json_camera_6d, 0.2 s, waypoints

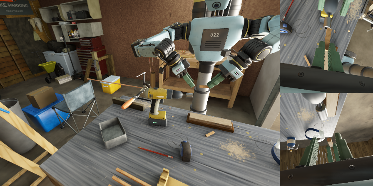R 249 -51 640, 66 71 24, 23 -49 84, 36. L 336 -40 627, -58 62 53, 23 -50 84, 9. Camera 568, -6 -87 -50
{"right": {"position": [0.249, -0.051, 0.640], "rotation": [-0.714, 0.502, 0.489, 0.228, -0.494, 0.839], "gripper": 0.036}, "left": {"position": [0.336, -0.040, 0.627], "rotation": [-0.786, -0.601, -0.146, 0.227, -0.500, 0.836], "gripper": 0.009}}

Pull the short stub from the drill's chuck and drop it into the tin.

{"right": {"position": [0.261, -0.051, 0.637], "rotation": [-0.709, 0.508, 0.489, 0.228, -0.491, 0.841], "gripper": 0.036}, "left": {"position": [0.336, -0.039, 0.627], "rotation": [-0.786, -0.601, -0.146, 0.226, -0.498, 0.837], "gripper": 0.000}}
